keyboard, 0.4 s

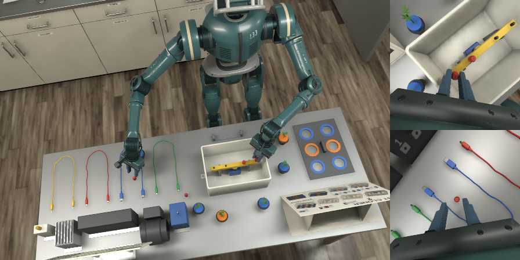R -439 1538 530, -20 93 -31, -86 -1 51, 34. L 170 1466 562, -23 95 -22, -72 -1 69, 16. Base. Camera 1617, -7 90 44, 100 8 0

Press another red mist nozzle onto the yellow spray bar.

L> f18 w1 x16
